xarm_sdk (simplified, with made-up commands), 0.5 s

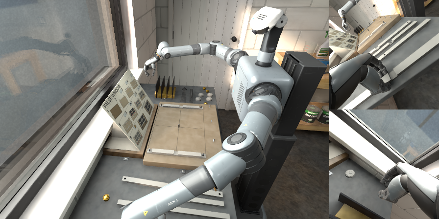R 660 -436 129, 0 1 -100, 100 -1 0, 19, tips 17 29 124, 25 64 125, 6 64 124, -13 40 67. L 447 566 -18, 0 0 -100, 3 100 0, 24, tips 17 -24 124, 25 -65 125, 6 -64 125, -14 -65 121. Base. Camera 380 858 718, 11 -81 -57, -99 -13 -1
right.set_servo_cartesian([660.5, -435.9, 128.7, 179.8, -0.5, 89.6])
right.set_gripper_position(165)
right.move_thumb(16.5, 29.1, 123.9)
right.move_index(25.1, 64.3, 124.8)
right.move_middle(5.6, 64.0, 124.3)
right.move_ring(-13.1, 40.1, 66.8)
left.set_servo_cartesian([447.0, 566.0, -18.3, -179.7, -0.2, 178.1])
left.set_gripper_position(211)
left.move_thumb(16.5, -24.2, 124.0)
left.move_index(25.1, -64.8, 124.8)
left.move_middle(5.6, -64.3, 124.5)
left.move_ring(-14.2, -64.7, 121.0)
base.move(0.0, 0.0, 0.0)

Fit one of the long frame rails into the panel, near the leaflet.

right.set_servo_cartesian([661.5, -435.1, 128.6, 179.8, -0.5, 89.6])
right.set_gripper_position(160)
right.move_thumb(16.5, 29.2, 123.9)
right.move_index(24.9, 63.5, 124.3)
right.move_middle(5.6, 63.6, 124.0)
right.move_ring(-13.1, 39.9, 67.0)
left.set_servo_cartesian([447.0, 564.2, -22.7, -179.1, -0.3, 177.9])
left.set_gripper_position(40)
left.move_thumb(19.4, -50.2, 115.6)
left.move_index(23.9, -51.2, 120.3)
left.move_middle(5.6, -57.3, 122.1)
left.move_ring(-13.9, -56.8, 121.0)
